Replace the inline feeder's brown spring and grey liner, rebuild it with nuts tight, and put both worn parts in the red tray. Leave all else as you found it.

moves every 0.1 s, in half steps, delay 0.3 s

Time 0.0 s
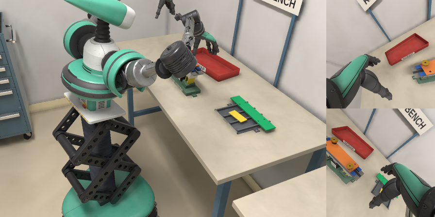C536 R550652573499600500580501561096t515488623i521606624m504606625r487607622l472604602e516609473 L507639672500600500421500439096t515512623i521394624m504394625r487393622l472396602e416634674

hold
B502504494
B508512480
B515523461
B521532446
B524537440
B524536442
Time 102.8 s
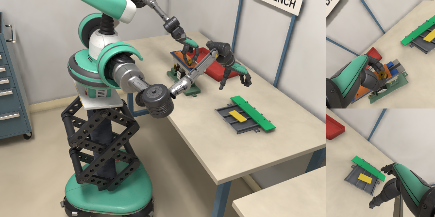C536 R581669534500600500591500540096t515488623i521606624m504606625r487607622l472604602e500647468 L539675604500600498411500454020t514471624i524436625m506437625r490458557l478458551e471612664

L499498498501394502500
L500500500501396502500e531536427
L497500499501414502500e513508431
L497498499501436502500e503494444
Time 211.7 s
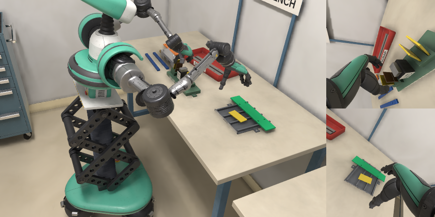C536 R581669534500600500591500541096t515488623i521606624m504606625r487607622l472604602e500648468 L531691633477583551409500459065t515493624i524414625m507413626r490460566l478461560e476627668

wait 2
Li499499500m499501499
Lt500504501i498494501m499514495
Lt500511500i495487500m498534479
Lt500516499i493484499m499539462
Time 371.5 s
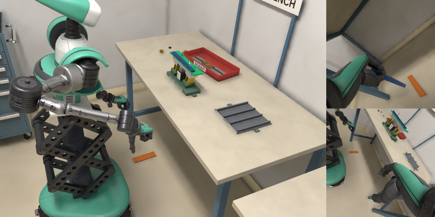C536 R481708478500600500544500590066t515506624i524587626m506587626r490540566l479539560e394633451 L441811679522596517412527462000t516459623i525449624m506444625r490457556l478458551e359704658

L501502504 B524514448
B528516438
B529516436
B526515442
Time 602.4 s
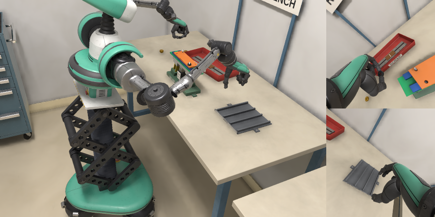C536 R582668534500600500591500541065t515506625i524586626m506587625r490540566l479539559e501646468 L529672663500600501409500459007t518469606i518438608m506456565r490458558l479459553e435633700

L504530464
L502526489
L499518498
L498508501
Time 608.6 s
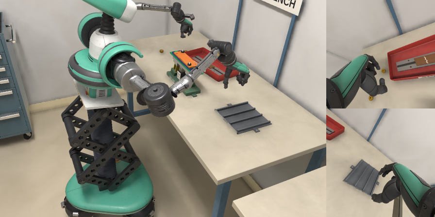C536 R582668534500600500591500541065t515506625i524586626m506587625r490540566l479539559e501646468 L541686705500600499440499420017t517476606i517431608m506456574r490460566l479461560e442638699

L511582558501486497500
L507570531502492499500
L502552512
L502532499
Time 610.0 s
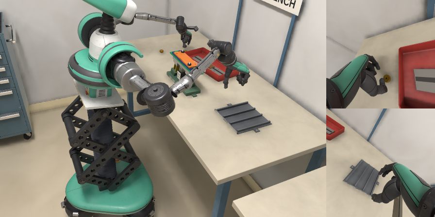C536 R582668534500600500591500541065t515506625i524586626m506587625r490540566l479539559e501646468 L545712728500600500456500410017t517476606i517431608m506456574r490460566l479461560e450649696

Lt500528507i505477505m501445536
Lt498518500i506490500m502456517
Lt498509498i504496499m502473502
Li502497499
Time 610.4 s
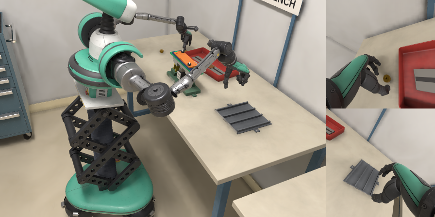C536 R582668534500600500591500541065t515506625i524586626m506587625r490540566l479539559e501646468 L545712728500600500456500410067t518499625i519402626m504432618r490460566l479461560e450649696

Lm500494499
hold
Lt499495501i500509501m500506500
L497502499t499489501i500515501m500512500
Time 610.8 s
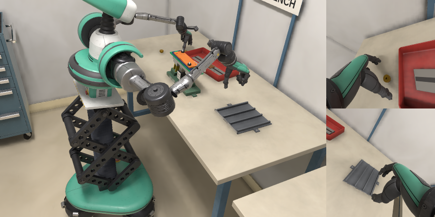C536 R582668534500600500591500541065t515506625i524586626m506587625r490540566l479539559e501646468 L545712728500600500456500410096t516512623i524395624m507395625r490460566l479461560e450649696

L497502497t500488501i500514501m500512500
L497504497t500487500i500512500m500512500
L497504497t500488500i500512500m500512500
Lt500487500i500511500m500512500
L497504499t500487500i500512500m500512500
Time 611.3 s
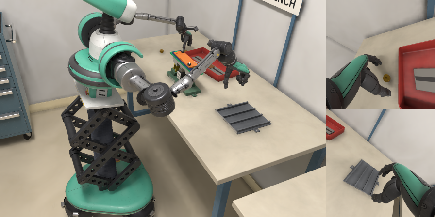C536 R582668534500600500591500541065t515506625i524586626m506587625r490540566l479539559e501646468 L544712728500600500456500410081t515502624i524408625m506405625r490460566l479461560e449649697

L497504499t500489500i500505500m500512500
L497504499t500491500i500505500m500505500
L499502498t500498500i500503500m500505500
L499504498t500497500
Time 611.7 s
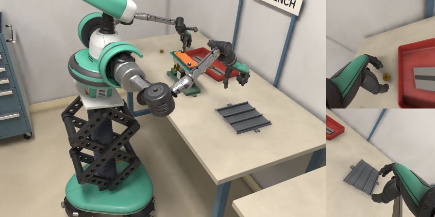C536 R582668534500600500591500541065t515506625i524586626m506587625r490540566l479539559e501646468 L544713728500600500456500410051t515487624i524422626m506419625r490460566l479461560e449649697

L499504498i500502500l500500499
L500506500t500493499i500504499m500503499r500500497l500500498
L500506500t500499500i500501500m500501500r500499500l501500500
L500512500i500499500r500500501l500500501e504498499
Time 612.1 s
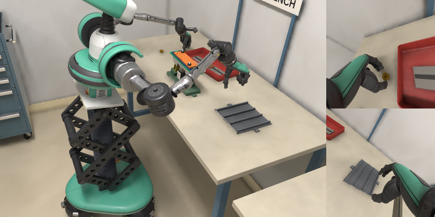C536 R582668534500600500591500541065t515506625i524586626m506587625r490540566l479539559e501646468 L544714727500600500456500410038t515480624i523428626m506427625r490460566l479461560e449650697

L500522500
L500524500m500499500
L498518501
L498508501
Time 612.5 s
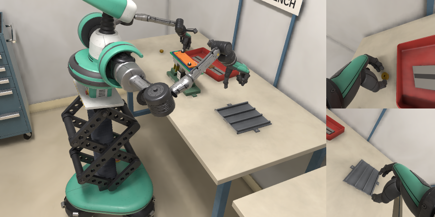C536 R582668534500600500591500541065t515506625i524586626m506587625r490540566l479539559e501646468 L544716727500600500456500410033t515477624i523429625m506429625r490460566l479461559e449650697

hold
L500500500
hold
hold
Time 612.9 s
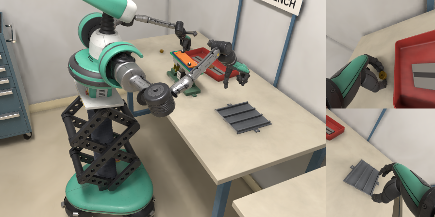C536 R582668534500600500591500541065t515506625i524586626m506587625r490540566l479539559e501646468 L543720727500600500456500410035t515478624i524428625m506428625r490460566l478461560e449651697

Lt500495500i500505500m500505500
hold
Lt500495500i500505500
Lt500496500i500505500m500505500
Lt500496500i500505500
Lt500501500i500503500m500505500
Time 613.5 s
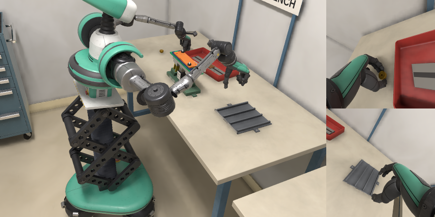C536 R582668534500600500591500541065t515506625i524586626m506587625r490540566l479539559e501646468 L544720727500600500456500410028t515475624i524432625m506432625r490460566l478461560e449651696

Lt500497499m500500499
Lt501492498i500503499m500502499r500500498l501500499
Lt501486496i499505498m500503498r500500497l501500497
Lt501486496i499506498m500505498
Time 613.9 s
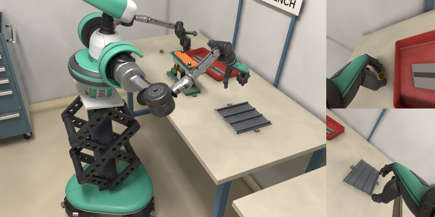C536 R582668534500600500591500541065t515506625i524586626m506587625r490540566l479539559e501646468 L544720727500600500456500410023t515474625i524436626m506436625r490460566l478461560e449651696

Lt501487497i499507498m499506498r500500497l501500497
Lt501488497r500500497l501500497
Lr500500497
Lr500500497l500500498
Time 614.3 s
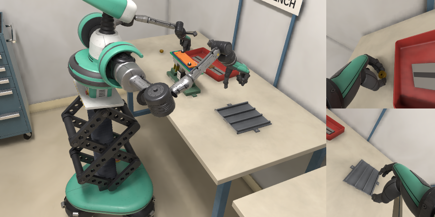C536 R582668534500600500591500541065t515506625i524586626m506587625r490540566l479539559e501646468 L544720727500600500456500410020t515471624i524436625m507435625r490460564l479461557e449651696

Lr500500497l500500498
L500492500
L500478500r500499498l500499498
L499462498
L499448496500498500500
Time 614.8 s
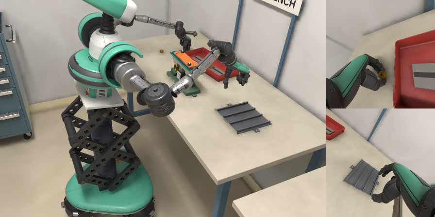C536 R582668534500600500591500541065t515506625i524586626m506587625r490540566l479539559e501646468 L544720727500600500456500410020t515471624i524436625m506436625r490460559l479461554e449651696

L497432486500496500500r499499499l500499499
L495416470500492500500e494464502
L493408451500488500500e496458500
L490410438500484500500r500498499l500499499e499458496
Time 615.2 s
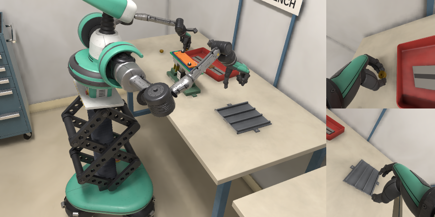C536 R582668534500600500591500541065t515506625i524586626m506587625r490540566l479539559e501646468 L544713727500600500457500410020t515471624i524436625m506436625r490460558l479460552e448649697

L488418426498482501500
L487428418499480503500
L488436411501478502500
L488442404501476502500
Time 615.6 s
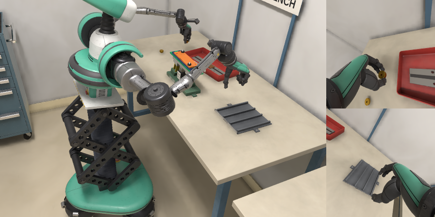C536 R582668534500600500591500541065t515506625i524586626m506587625r490540566l479539559e501646468 L542695718501600500464500407020t515471624i524436625m506436625r490458557l478459551e447641697

L488446402499474503500
L487450400498474501500e538470471
Re500502500 L485456397498474501500e538458465
L485460397501474502500e537442455
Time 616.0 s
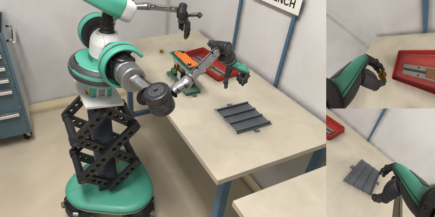C536 R582668534500600500591500541065t515506625i524586626m506587625r490540566l479539559e501646468 L540682701501600500479500402020t515471624i524436625m506436625r490457556l478458550e451636695

L487460394501472502500e535430445
L484468393499472503500e536430436
L485472390498472501500e535432427
L485478390498472501500e532434420
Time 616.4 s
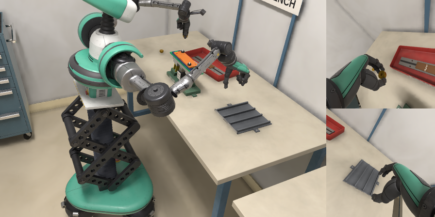C536 R582668534500600500591500541065t515506625i524586626m506587625r490540566l479539559e501646468 L538672680501600500497500400020t515471624i524436625m506436625r490457556l478458550e458627688

L485486395501472502500e528440415
L487498400501474502500e528458419
L491514422498480501500e526484444
L494526455498488501500
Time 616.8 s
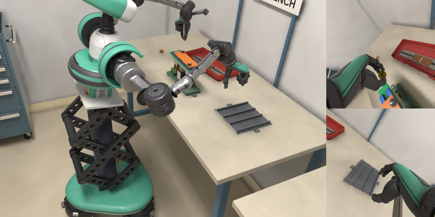C536 R582668534500600500591500541065t515506625i524586626m506587625r490540566l479539559e501646468 L535666658501600500517500401020t515471624i524436625m506436625r490457556l478458550e465613674

L496530484
L497524499
L500510500
L500502500
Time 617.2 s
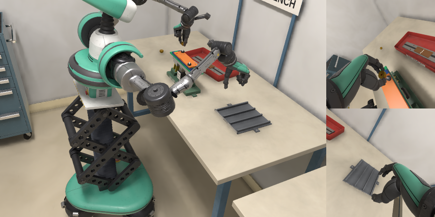C536 R582668534500600500591500541065t515506625i524586626m506587625r490540566l479539559e501646468 L533668642500600500531500405020t515471624i524436625m506436625r490457556l478458550e470608662

hold
hold
Li498508498m501505498
hold
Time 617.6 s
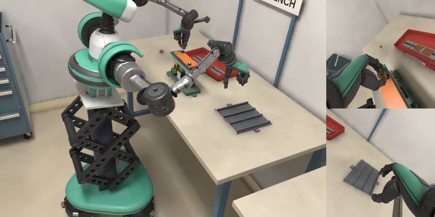C536 R582668534500600500591500541065t515506625i524586626m506587625r490540566l479539559e501646468 L533672641500600500531500405020t515471624i524436625m506436625r490457556l478458550e471610662

hold
hold
L498502501
L496504501
